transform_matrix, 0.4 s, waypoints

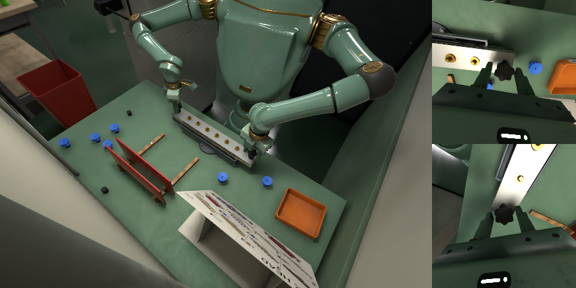R 366 -234 960, 0 -1 -100, 88 47 0, 48. L 435 162 960, 1 -1 -100, 27 96 -1, 48. Base. Camera 910 245 1657, -52 -26 -81, -48 88 2
right matrix: -0.473 0.881 0.004 0.366 0.881 0.473 -0.011 -0.234 -0.011 -0.001 -1.000 0.960; gripper: 0.048
left matrix: -0.963 0.270 0.006 0.435 0.270 0.963 -0.009 0.162 -0.008 -0.007 -1.000 0.960; gripper: 0.048
base: 0.000 0.000 0.000

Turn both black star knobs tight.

right matrix: -0.991 0.135 0.008 0.364 0.135 0.991 -0.010 -0.233 -0.009 -0.009 -1.000 0.960
left matrix: -0.783 -0.622 0.003 0.435 -0.622 0.783 -0.004 0.162 0.000 -0.005 -1.000 0.960
base: 0.000 0.000 -0.001
